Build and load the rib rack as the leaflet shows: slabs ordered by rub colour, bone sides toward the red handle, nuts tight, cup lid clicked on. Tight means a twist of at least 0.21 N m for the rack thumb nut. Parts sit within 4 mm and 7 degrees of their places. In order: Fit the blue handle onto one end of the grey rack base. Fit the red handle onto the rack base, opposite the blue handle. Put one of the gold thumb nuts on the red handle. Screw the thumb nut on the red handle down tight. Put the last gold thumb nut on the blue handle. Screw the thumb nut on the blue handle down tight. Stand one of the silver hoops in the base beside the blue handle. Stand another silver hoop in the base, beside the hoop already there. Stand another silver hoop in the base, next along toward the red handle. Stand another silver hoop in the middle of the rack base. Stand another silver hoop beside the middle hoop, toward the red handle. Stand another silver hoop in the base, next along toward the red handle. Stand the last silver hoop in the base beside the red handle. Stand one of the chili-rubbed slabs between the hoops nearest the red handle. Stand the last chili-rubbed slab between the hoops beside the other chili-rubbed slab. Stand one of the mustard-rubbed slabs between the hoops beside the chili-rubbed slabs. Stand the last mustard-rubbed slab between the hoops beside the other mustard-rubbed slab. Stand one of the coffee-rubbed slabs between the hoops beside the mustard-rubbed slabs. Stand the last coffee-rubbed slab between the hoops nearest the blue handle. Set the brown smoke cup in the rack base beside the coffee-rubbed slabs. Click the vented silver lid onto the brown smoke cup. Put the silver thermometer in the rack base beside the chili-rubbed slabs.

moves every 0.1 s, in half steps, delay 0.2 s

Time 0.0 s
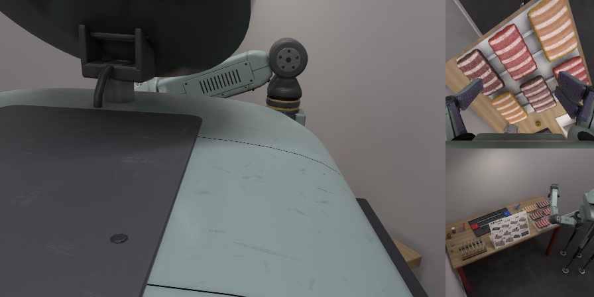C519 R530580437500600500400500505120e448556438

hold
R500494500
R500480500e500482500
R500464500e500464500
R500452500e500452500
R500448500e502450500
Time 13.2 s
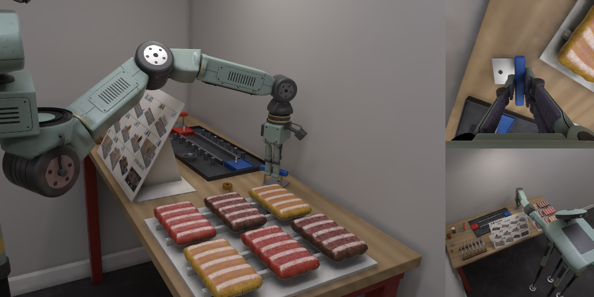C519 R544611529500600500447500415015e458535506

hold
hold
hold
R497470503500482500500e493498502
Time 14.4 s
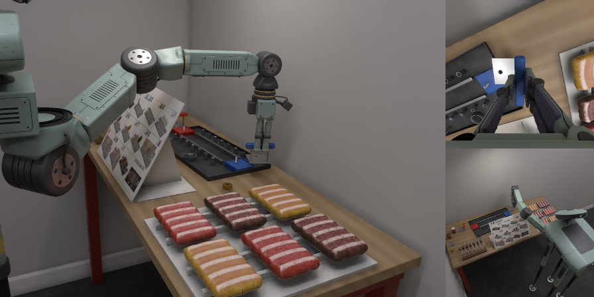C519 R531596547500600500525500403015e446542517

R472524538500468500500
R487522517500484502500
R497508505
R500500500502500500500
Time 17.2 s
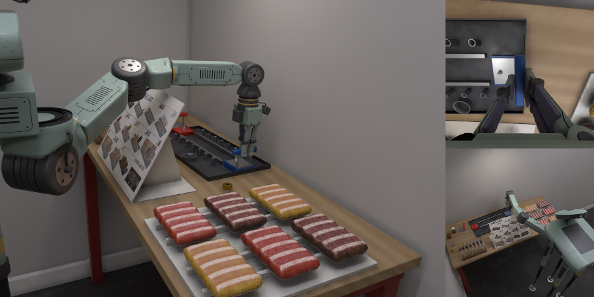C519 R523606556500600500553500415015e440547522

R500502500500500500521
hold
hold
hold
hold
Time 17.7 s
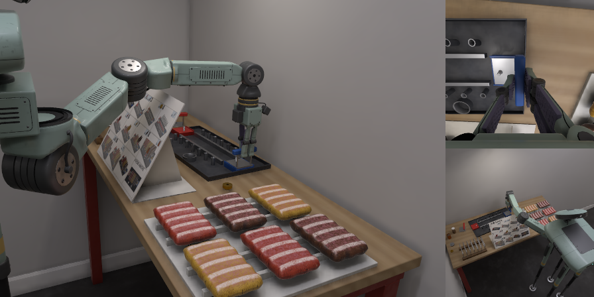C519 R523606556500600500552500415024e440547522

hold
hold
hold
R500476500
R500452502
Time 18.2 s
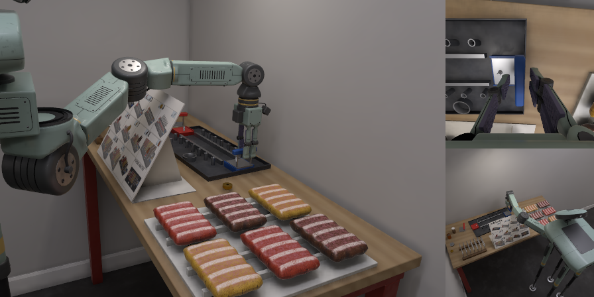C519 R523606556500600500552500415036e440547522

R493428504
R485418511
R475432516500500502500
R470454521
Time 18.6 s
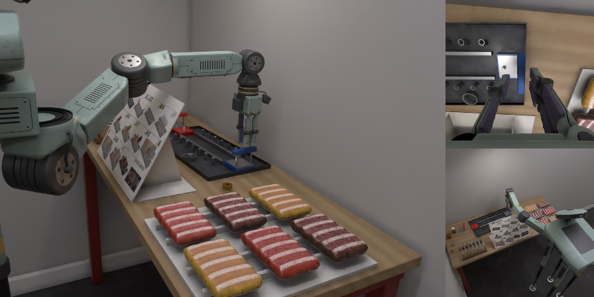C519 R522593557500600500552500415036e440542519

R480480515
R492492506
hold
R500500498
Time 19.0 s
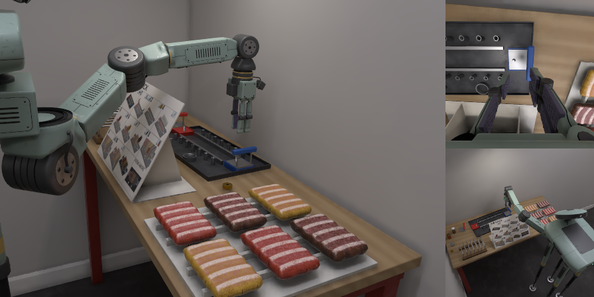C519 R518587560499600500553500415036e439540519

hold
B500502500
B500505500
B500509500
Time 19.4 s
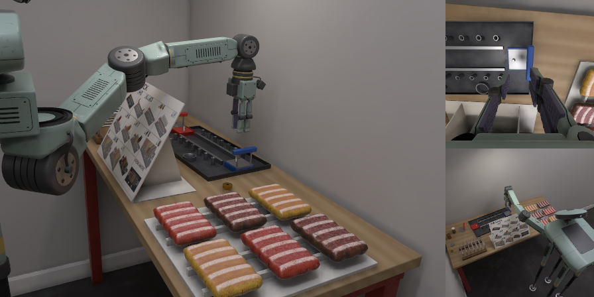C519 R518586560499600500553500415036e439540519

B500513500
B500517500
B500521499
B500524499
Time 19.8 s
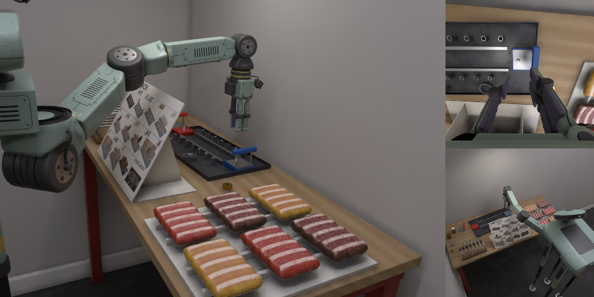C519 R515586566499600500553500415036e437540523

B500527500
B500530500
B500533500
B500536499
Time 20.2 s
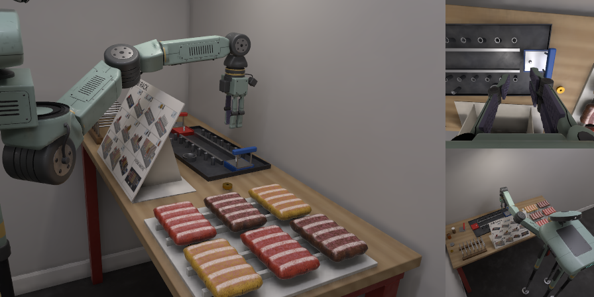C519 R511586575499600500552500415036e432540534

B500538499
B500541499
B500543500
B500543500
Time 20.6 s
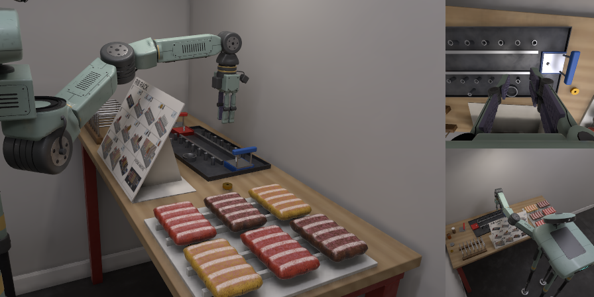C519 R504586589499600500552500415036e425540548

B500544499
B500544499
B500546499
B500547499
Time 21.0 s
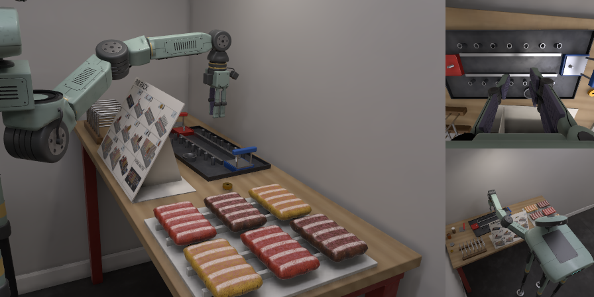C519 R496586605499600500552500415036e417540564

B500546499
R500500500 B500545500
B500544500
B500543499
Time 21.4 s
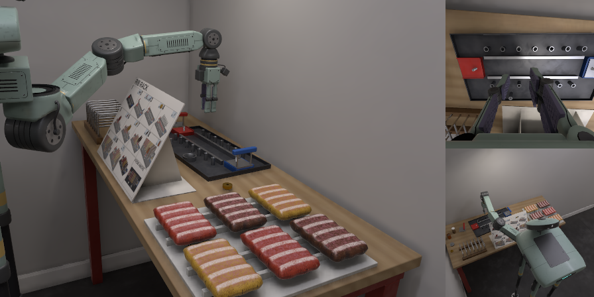C519 R488587622499600500552500415036e409540582

B500541499
B500539499
B500538500
B500535500
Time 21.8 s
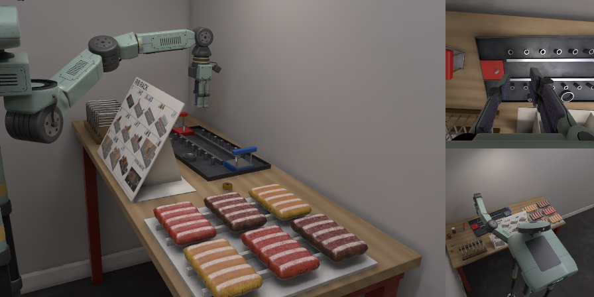C519 R481587638499600500552500414036e402540598

B500532500
B500529499
B500526499
B500522500
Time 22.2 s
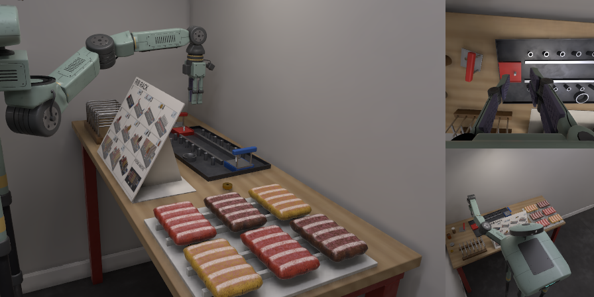C519 R475587651499600500552500414036e396540610

B500519500
B500515500
B500511500
B500508500
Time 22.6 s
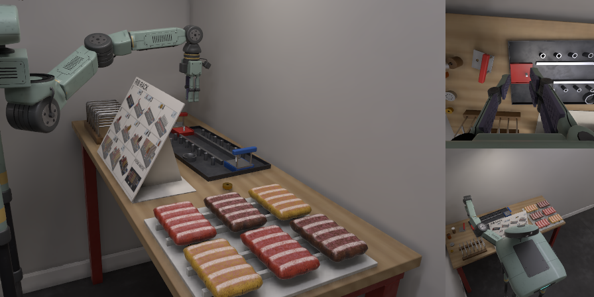C519 R472587658499600500552500414036e393540618

hold
hold
hold
R480516524500514500500
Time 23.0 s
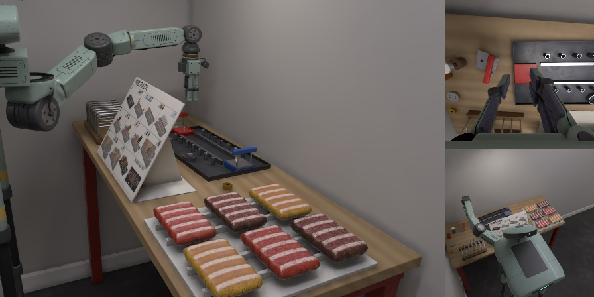C519 R471587660499600500552500414036e392540620

R458536552500528500500
R443550573500536500500
R445554571500540498500
R457556557500532498500
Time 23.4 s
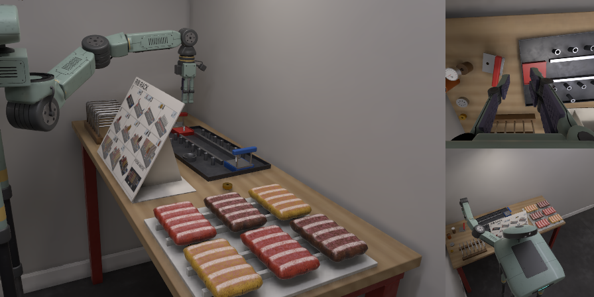C519 R464593669499600500536500407036e387544623

R470554538500520500500
R488532516
R495512503
hold
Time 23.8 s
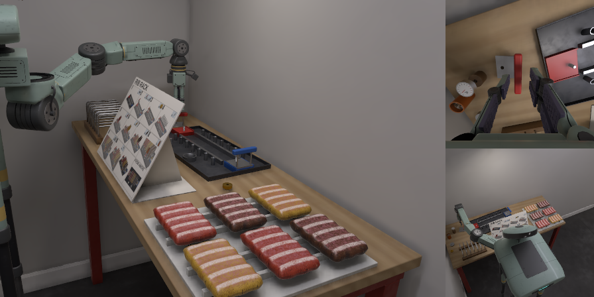C519 R457603677500600500521500402036e383550626

hold
R500516502
R500532500
R498540500
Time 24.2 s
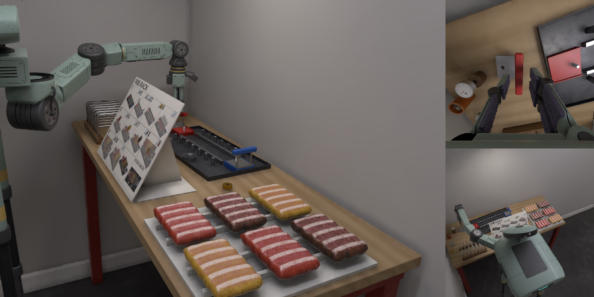C519 R457605677500600500521500402036e383550626

R500534500
R500520500
hold
R500500500
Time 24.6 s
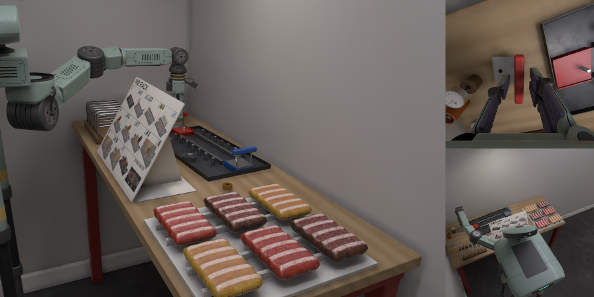C519 R457611677500600500521500402036e382553627

R500500500500502500464
hold
hold
hold
hold
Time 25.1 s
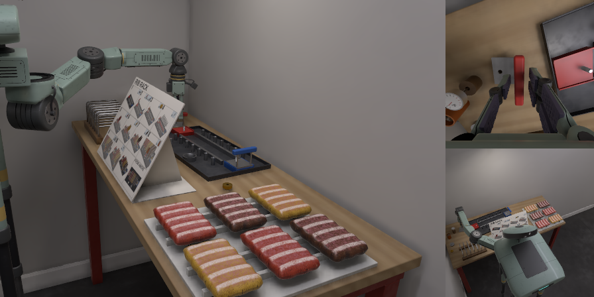C519 R457611677500600500520500402022e382553627

hold
hold
hold
hold
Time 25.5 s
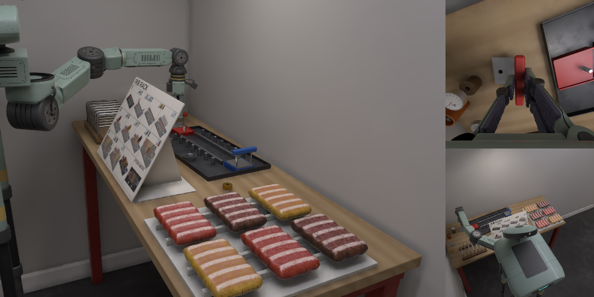C519 R457611677500600500520500402015e381553628

hold
R500484498500520500500
R501470494500542500500
R502464490500564500500
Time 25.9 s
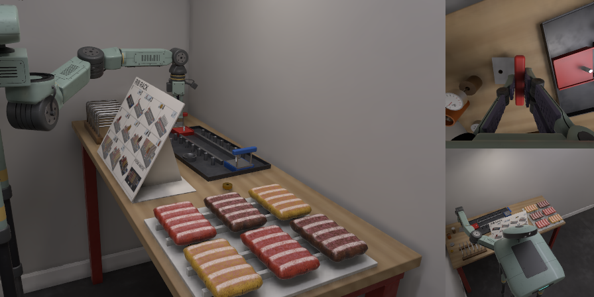C519 R457611677500600500519500402015e381553627

R503470488500580500500
R503476486500586500500
R502480484500586500500
R503484480500588500500
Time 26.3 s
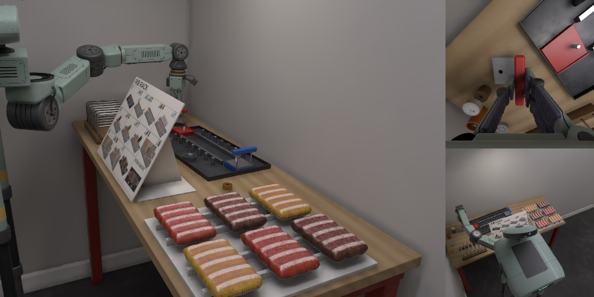C519 R457605675500600500470500405015e381551627

R503486480500586500500
R505486479500586500500
R506486475500588500500
R505486472500588500500
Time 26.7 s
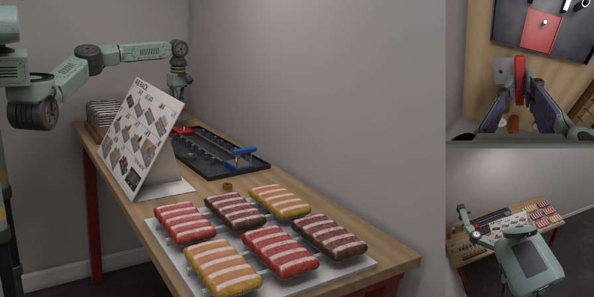C519 R458601671500600500419500441015e379551627

R505488472500586500500
R505488472500588500500
R507488473500588500500
R504490474500586500500
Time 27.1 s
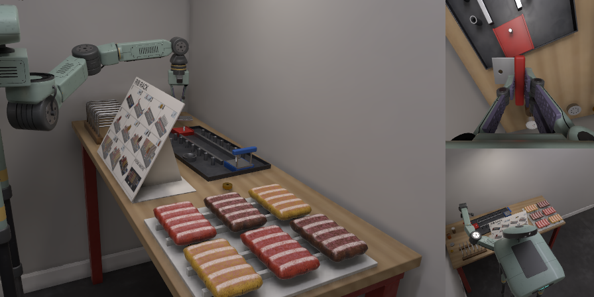C519 R459599666501600501400500501015e377551628

R504490474500586500500
R503494478500588500500
R505498479500584500500e500498500
R504510483500558500500e498502501
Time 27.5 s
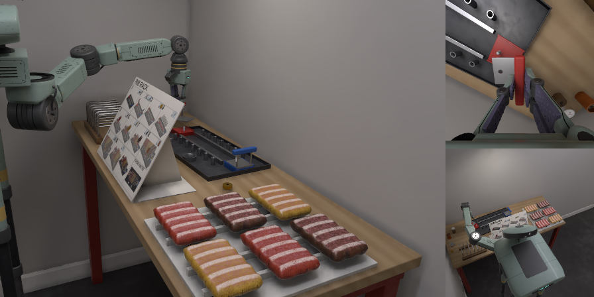C519 R460597660501600500421500561015e376551628

R504516483500530500500
R502514490
hold
R498498500498500500500
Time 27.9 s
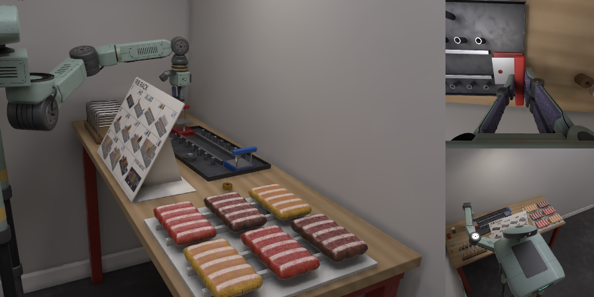C519 R461599656501600500447500585015e376552628

hold
R500500500500500500500
hold
R500504500
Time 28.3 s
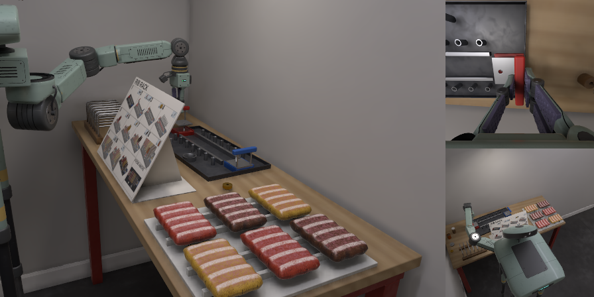C519 R461599656501600500447501585015e376552628

R500508500498500500500
R498510500496500499500
R500510498
R500510498
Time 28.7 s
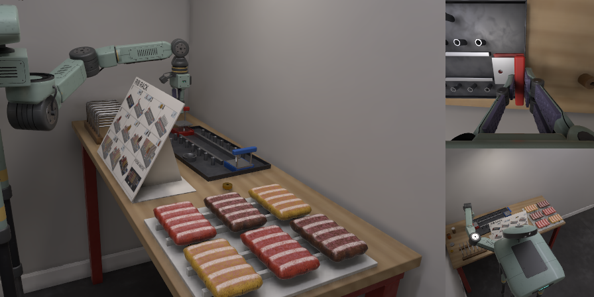C519 R461601656501600499447501585015e375553629

R500512500
R500512500
R500510500
R500510500
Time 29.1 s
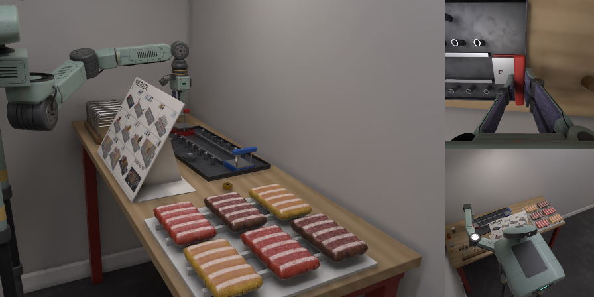C519 R461603656501600498447502585015e375555629

R500510500
R500512500
R500510500
R500500500
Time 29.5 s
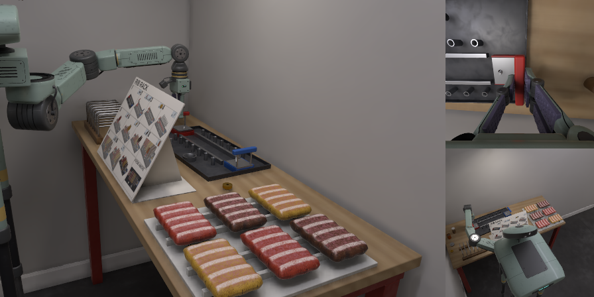C519 R461605656501600498447502585015e375556629

hold
hold
hold
hold
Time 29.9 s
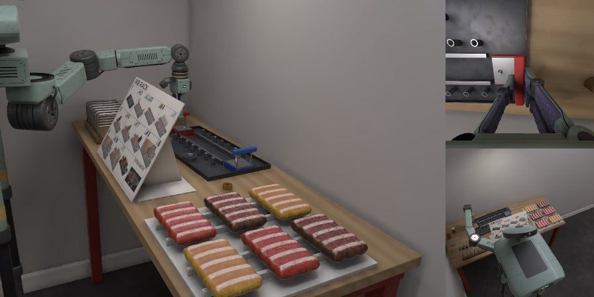C519 R461605656501600498447502585015e375556629

hold
hold
R500502500
R498506500
R498508501
R498512501
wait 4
R498510501
hold
R498508501
R497506503
R499506504
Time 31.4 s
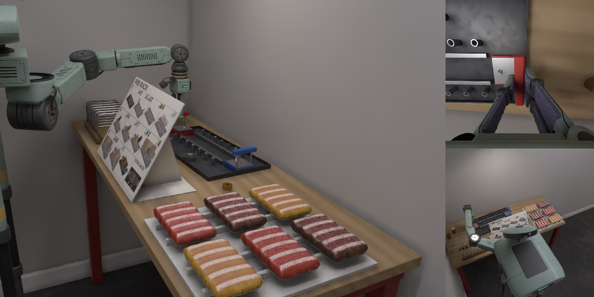C519 R461605656501600498447502585015e375556629

R500506502
R500506498
R500506498
R501506496
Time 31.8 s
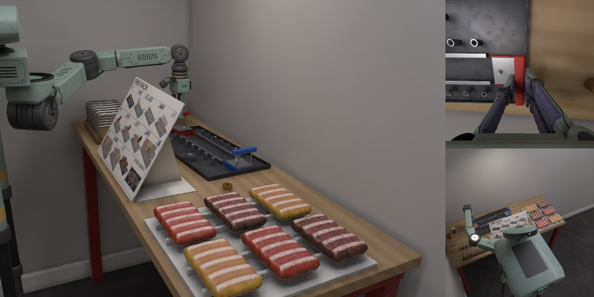C519 R461605656501600498447502585015e375556629

hold
R499506496
R497506497
hold
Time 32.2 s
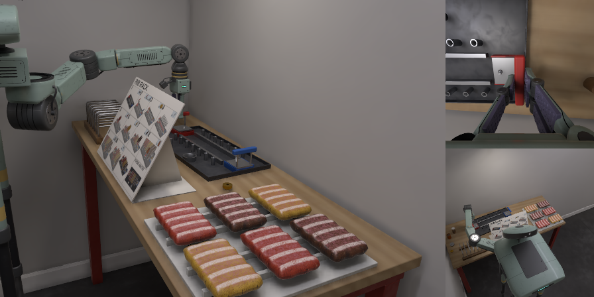C519 R461605656501600499447501585015e375555629

hold
R496508499
R496506501
R498506501
hold
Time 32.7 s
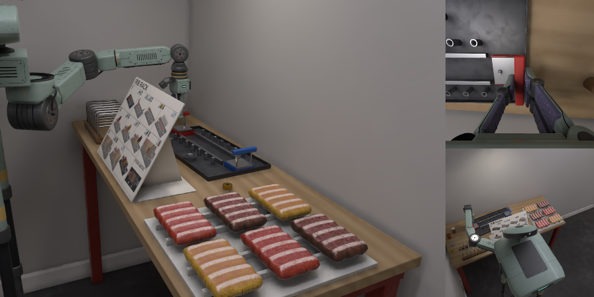C519 R461605656501600499447502585015e374556629

R499508504
hold
R501506502
R504506501
